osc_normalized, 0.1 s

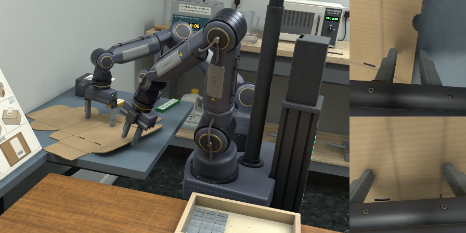R 524 74 15, 0 0 -100, 98 -18 0, 104. L 338 209 33, 31 -6 -95, -93 18 -32, 32. Base. Camera -247 1470 617, 31 -89 -34, -93 -36 9

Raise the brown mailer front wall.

[0.000, 0.000, 0.000, 0.000, 0.000, 0.000, -0.91, 0.047, -0.007, 0.047, 0.000, 0.000, 0.000, 0.46, 0.000, 0.000, 0.000]
